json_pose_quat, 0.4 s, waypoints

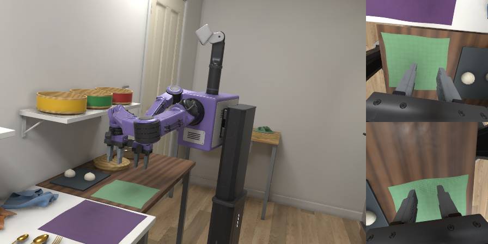R 333 137 901, 0 0 -100, -98 -19 0, 41. L 343 344 976, 0 0 -100, 100 7 0, 41. Base. Camera -567 1549 1457, 43 -88 -18, -88 -45 11
{"right": {"position": [0.333, 0.137, 0.901], "rotation": [0.000, -0.770, 0.638, -0.002], "gripper": 0.041}, "left": {"position": [0.343, 0.344, 0.976], "rotation": [0.001, 0.682, 0.731, -0.002], "gripper": 0.041}, "base": [0.000, 0.000, 0.000]}

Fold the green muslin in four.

{"right": {"position": [0.333, 0.151, 0.845], "rotation": [0.001, -0.770, 0.638, -0.001]}, "left": {"position": [0.292, 0.373, 0.844], "rotation": [-0.001, 0.637, 0.770, 0.000]}}
